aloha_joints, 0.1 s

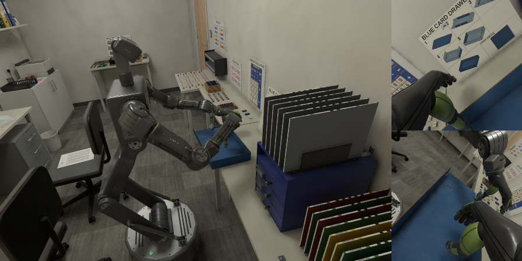R joints 48 20 -51 83 75 -77 -48, 475 -21 83, 0 0 -100, -3 100 0, 50, tips 15 14 124, 21 79 125, 4 80 125, -13 80 121, -27 82 110. L joints 37 35 -52 100 5 -56 55, 586 154 92, 36 -3 -93, -93 8 -36, 96, tips 15 13 123, 21 -106 124, 4 -106 125, -12 -107 121, -28 -103 103. Torso joints 446. Base. Camera 180 -1100 834, 11 86 -50, 98 -19 -10
[0.639, 0.617, -0.911, 1.745, 0.089, -0.971, 0.954, 1.00, 0.015, 0.013, 0.123, 0.021, -0.106, 0.124, 0.004, -0.106, 0.125, -0.012, -0.107, 0.121, -0.028, -0.103, 0.103, 0.833, 0.355, -0.883, 1.449, 1.308, -1.342, -0.842, 0.52, 0.015, 0.014, 0.124, 0.021, 0.079, 0.125, 0.004, 0.080, 0.125, -0.013, 0.080, 0.121, -0.027, 0.082, 0.110, 0.446, 0.000, 0.000, 0.000]

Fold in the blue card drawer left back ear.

[0.679, 0.669, -0.897, 1.659, 0.160, -0.855, 0.921, 1.00, 0.015, 0.013, 0.123, 0.021, -0.106, 0.124, 0.004, -0.107, 0.125, -0.012, -0.107, 0.122, -0.028, -0.104, 0.102, 0.815, 0.311, -0.906, 1.422, 1.250, -1.287, -0.794, 0.53, 0.015, 0.014, 0.124, 0.021, 0.079, 0.126, 0.004, 0.080, 0.125, -0.013, 0.080, 0.121, -0.027, 0.082, 0.110, 0.446, 0.000, 0.000, 0.000]
